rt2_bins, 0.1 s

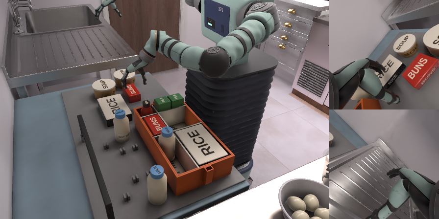R 461 -460 249, 0 1 -100, 100 -9 0, 81, tips 13 -22 96, 18 101 97, 3 101 98. L 504 46 119, 0 1 -100, -99 10 0, 70, tips 13 2 105, 18 -80 105, 4 -81 105. Base. Camera 780 923 649, -34 -73 -59, -91 42 0

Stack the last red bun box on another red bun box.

0 128 128 128 128 128 128 0 128 128 128 128 128 128 128 128 128 127 113 121 127 128 132 34 128 128 128 128 128 128 128 128 128 128 128 128
